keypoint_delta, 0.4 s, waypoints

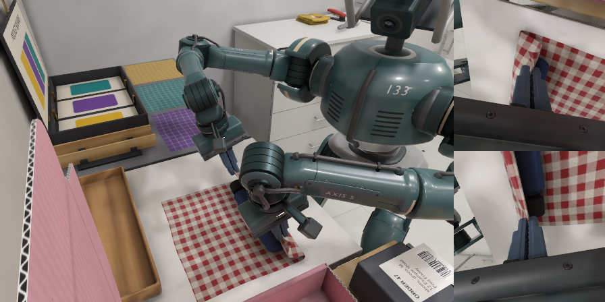R 13 477 595, 32 95 3, -87 31 -39, 2. L 102 479 400, 25 94 23, -87 32 -38, 2. Base. Camera 553, 0 58 81, 100 0 0

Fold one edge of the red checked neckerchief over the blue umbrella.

R463541483511493503520493507 L463542484520494507511495504 B500500500
